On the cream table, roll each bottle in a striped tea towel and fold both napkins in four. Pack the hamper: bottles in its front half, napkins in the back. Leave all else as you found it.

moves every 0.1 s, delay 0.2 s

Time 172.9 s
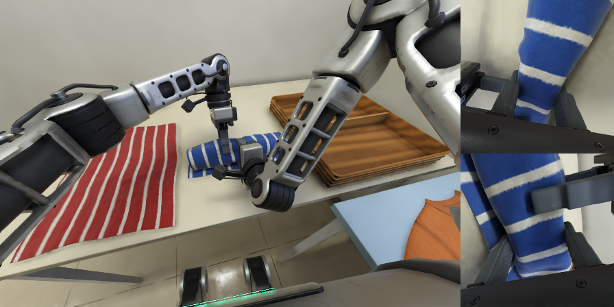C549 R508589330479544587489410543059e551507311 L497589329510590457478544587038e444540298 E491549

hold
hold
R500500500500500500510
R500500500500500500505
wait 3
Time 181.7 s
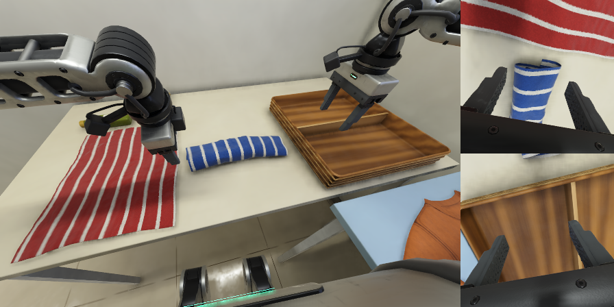C549 R571565336498600508476491597075e618513276 L463571315493596527477473593073e396520279 E491549

L473493497494500498500
L473493497494500499500
L473493497494500499500
L473493497493500499500
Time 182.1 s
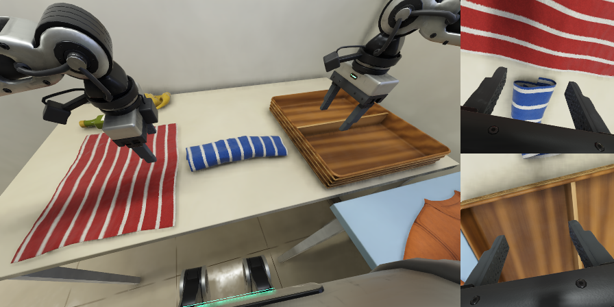C549 R571565336498600508476491597075e618513276 L451568314496598517476483596073e388521271 E491549

L473493496493500499500
L474493496494499499500
L477493497495500499500e492498487
L480494498496500499503e494497489
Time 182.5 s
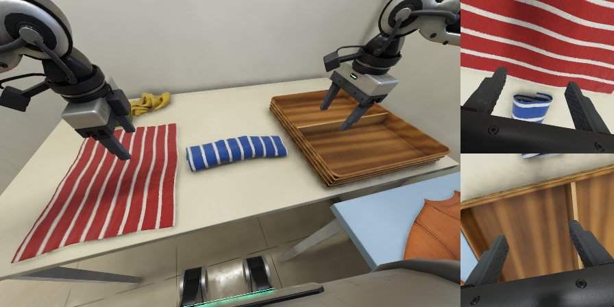C549 R571565336498600508476491597075e618513276 L439565312498600507476493597073e383522264 E491549

L485496498497500499500
L490498499497500500500
L496499500
hold
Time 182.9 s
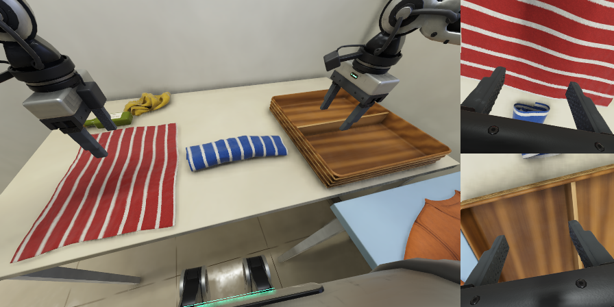C549 R571564336498600508476491597075e618513276 L431562311500600501476499597076e381521260 E491549

hold
hold
L500500500
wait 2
B500500502
B500500506
